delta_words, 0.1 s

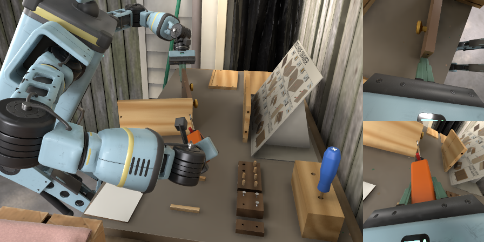R 46 457 706, 19 41 89, 85 -52 6, 42. L 5 449 1247, 4 80 -60, -100 0 -6, 0. Base. Camera 551, 0 46 89, 100 0 0

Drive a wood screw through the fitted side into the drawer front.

R down 1 away 1 tipaway 0 close 10 L right 0 B500500500
